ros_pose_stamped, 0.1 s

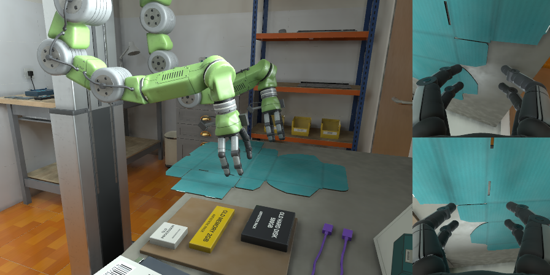R 518 -131 901, 25 7 -97, -1 100 7, 90, tips 19 -53 147, 18 53 147, -18 53 146, -18 -53 146. L 576 190 900, 29 -25 -93, -2 96 -26, 69, tips 19 43 147, 18 -42 147, -18 -42 147, -18 42 146. Base. Camera 715 -885 1189, -35 90 -27, 93 37 1
right_pose: {position: {x: 0.5185, y: -0.1306, z: 0.9013}, orientation: {x: -0.002, y: 0.992, z: 0.035, w: 0.125}}
right_gripper: {position: 0.0895}
right_thumb: {thumb_x: 0.0187, thumb_y: -0.0526, thumb_z: 0.1468}
right_index: {index_x: 0.0184, index_y: 0.0529, index_z: 0.1467}
right_middle: {middle_x: -0.0184, middle_y: 0.0532, middle_z: 0.1464}
right_ring: {ring_x: -0.0184, ring_y: -0.0533, ring_z: 0.1464}
left_pose: {position: {x: 0.5763, y: 0.1904, z: 0.9002}, orientation: {x: -0.029, y: 0.981, z: -0.131, w: 0.142}}
left_gripper: {position: 0.0689}
left_thumb: {thumb_x: 0.0190, thumb_y: 0.0425, thumb_z: 0.1467}
left_index: {index_x: 0.0184, index_y: -0.0424, index_z: 0.1467}
left_middle: {middle_x: -0.0184, middle_y: -0.0421, middle_z: 0.1466}
left_ring: {ring_x: -0.0184, ring_y: 0.0425, ring_z: 0.1464}
base: {forward: 0.0000, left: 0.0000, turn_left: 0.000}

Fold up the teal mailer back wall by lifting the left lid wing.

right_pose: {position: {x: 0.4819, y: -0.0850, z: 0.9008}, orientation: {x: -0.003, y: 0.992, z: 0.025, w: 0.124}}
right_thumb: {thumb_x: 0.0185, thumb_y: -0.0528, thumb_z: 0.1465}
right_index: {index_x: 0.0184, index_y: 0.0531, index_z: 0.1463}
right_middle: {middle_x: -0.0184, middle_y: 0.0535, middle_z: 0.1465}
right_ring: {ring_x: -0.0184, ring_y: -0.0535, ring_z: 0.1465}
left_pose: {position: {x: 0.5888, y: 0.1981, z: 0.9082}, orientation: {x: -0.065, y: 0.964, z: -0.209, w: 0.152}}
left_gripper: {position: 0.0644}
left_thumb: {thumb_x: 0.0180, thumb_y: 0.0415, thumb_z: 0.1467}
left_index: {index_x: 0.0184, index_y: -0.0414, index_z: 0.1467}
left_middle: {middle_x: -0.0184, middle_y: -0.0411, middle_z: 0.1466}
left_ring: {ring_x: -0.0184, ring_y: 0.0415, ring_z: 0.1464}
base: {forward: 0.0001, left: -0.0002, turn_left: 0.000}
